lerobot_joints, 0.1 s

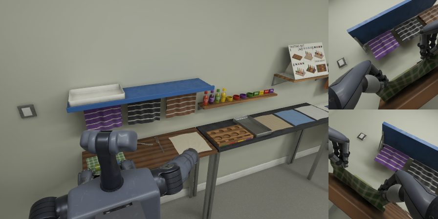R joints 62 46 -111 121 -51 -73 116, 516 -85 917, 79 27 -56, 54 14 83, 0, tips 14 44 124, 22 50 126, 4 50 126, -13 47 121, -28 49 109. L joints 3 32 -39 121 -52 -30 78, 519 82 919, 79 -29 -55, -53 13 -84, 0, tips 14 -41 125, 22 -50 125, 2 -48 126, -13 -47 122, -28 -49 109. Torso joints 683. Base. Camera -493 20 1816, 83 -33 -45, -38 -93 -1
{"right_j1.pos": 62.3, "right_j2.pos": 45.8, "right_j3.pos": -110.9, "right_j4.pos": 121.4, "right_j5.pos": -51.2, "right_j6.pos": -72.6, "right_j7.pos": 115.7, "right_grip.pos": 0, "right_thumb_x.pos": 14.0, "right_thumb_y.pos": 43.6, "right_thumb_z.pos": 124.4, "right_index_x.pos": 22.1, "right_index_y.pos": 50.0, "right_index_z.pos": 125.6, "right_middle_x.pos": 4.2, "right_middle_y.pos": 50.2, "right_middle_z.pos": 126.4, "right_ring_x.pos": -12.6, "right_ring_y.pos": 47.0, "right_ring_z.pos": 121.1, "right_little_x.pos": -27.8, "right_little_y.pos": 48.7, "right_little_z.pos": 109.1, "left_j1.pos": 3.3, "left_j2.pos": 32.0, "left_j3.pos": -39.0, "left_j4.pos": 120.7, "left_j5.pos": -51.9, "left_j6.pos": -30.4, "left_j7.pos": 78.0, "left_grip.pos": 0, "left_thumb_x.pos": 14.4, "left_thumb_y.pos": -41.4, "left_thumb_z.pos": 125.1, "left_index_x.pos": 22.2, "left_index_y.pos": -49.5, "left_index_z.pos": 125.4, "left_middle_x.pos": 2.0, "left_middle_y.pos": -47.8, "left_middle_z.pos": 125.7, "left_ring_x.pos": -12.7, "left_ring_y.pos": -47.1, "left_ring_z.pos": 122.0, "left_little_x.pos": -27.8, "left_little_y.pos": -48.6, "left_little_z.pos": 109.2, "t1.pos": 682.9, "forward.pos": 0.0, "left.pos": 0.0, "turn_left.pos": 0.0}

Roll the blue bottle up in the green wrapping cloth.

{"right_j1.pos": 67.9, "right_j2.pos": 47.3, "right_j3.pos": -109.8, "right_j4.pos": 124.1, "right_j5.pos": -39.0, "right_j6.pos": -67.8, "right_j7.pos": 112.7, "right_grip.pos": 0, "right_thumb_x.pos": 18.8, "right_thumb_y.pos": 75.0, "right_thumb_z.pos": 108.3, "right_index_x.pos": 18.7, "right_index_y.pos": 31.3, "right_index_z.pos": 117.0, "right_middle_x.pos": 4.8, "right_middle_y.pos": 40.3, "right_middle_z.pos": 121.2, "right_ring_x.pos": -12.6, "right_ring_y.pos": 47.0, "right_ring_z.pos": 121.1, "right_little_x.pos": -27.7, "right_little_y.pos": 49.2, "right_little_z.pos": 109.0, "left_j1.pos": 13.1, "left_j2.pos": 37.0, "left_j3.pos": -44.5, "left_j4.pos": 123.3, "left_j5.pos": -32.5, "left_j6.pos": -38.8, "left_j7.pos": 69.1, "left_grip.pos": 0, "left_thumb_x.pos": 19.0, "left_thumb_y.pos": -75.3, "left_thumb_z.pos": 108.0, "left_index_x.pos": 18.4, "left_index_y.pos": -30.1, "left_index_z.pos": 116.5, "left_middle_x.pos": 4.8, "left_middle_y.pos": -39.5, "left_middle_z.pos": 121.3, "left_ring_x.pos": -12.7, "left_ring_y.pos": -47.1, "left_ring_z.pos": 122.0, "left_little_x.pos": -27.8, "left_little_y.pos": -49.0, "left_little_z.pos": 109.3, "t1.pos": 683.9, "forward.pos": 0.0, "left.pos": 0.0, "turn_left.pos": 0.0}
